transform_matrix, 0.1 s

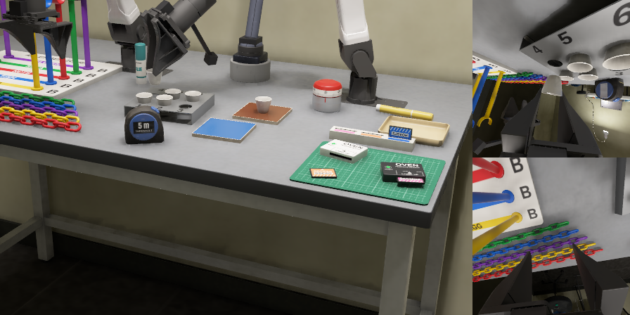R 398 -300 120, 6 0 -100, 1 100 0, 75. L 307 -96 84, 61 -49 -62, 63 78 0, 34. Camera 1584 646 483, -85 -37 -38, -40 92 2
right matrix: -0.998 0.012 0.056 0.398 0.012 1.000 0.000 -0.300 -0.056 0.001 -0.998 0.120; gripper: 0.075
left matrix: -0.483 0.627 0.611 0.307 0.388 0.779 -0.493 -0.096 -0.785 -0.001 -0.619 0.084; gripper: 0.034

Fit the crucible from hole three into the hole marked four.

left matrix: -0.478 0.628 0.614 0.307 0.383 0.778 -0.497 -0.099 -0.790 -0.002 -0.613 0.079; gripper: 0.033
